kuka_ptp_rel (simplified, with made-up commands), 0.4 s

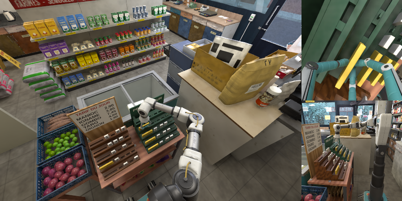R joints 73 56 -77 92 -103 86 35, 548 -278 181, 7 0 -100, -100 0 -7, 9, tips 0 -13 200, 8 6 200, -7 6 200. Torso joints 464. Base. Camera 46 -50 1186, 56 -33 -76, -51 -86 0

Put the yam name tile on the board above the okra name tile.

PTP_REL {A1 -0.07, A2 -0.04, A3 0.00, A4 -0.07, A5 -0.04, A6 -0.06, A7 -0.02}
GRIP(11.6)
SET_thumb({thumb_x 0.0, thumb_y -20.3, thumb_z 6.4})
SET_index({index_x 14.5, index_y 13.0, index_z 6.1})
SET_middle({middle_x -14.7, middle_y 13.3, middle_z 6.5})
